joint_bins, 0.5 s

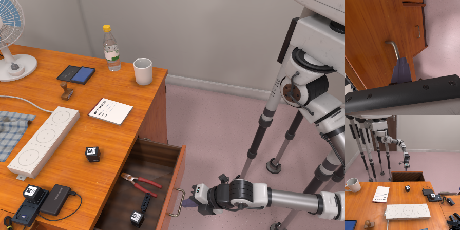R joints -93 69 112 129 114 43 97, 658 14 642, 49 -50 -71, -51 50 -70, 0. Torso joints 497. Camera 887 336 1486, -34 -61 -72, -87 49 -1

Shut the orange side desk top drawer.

184 110 105 101 153 141 94 0 128
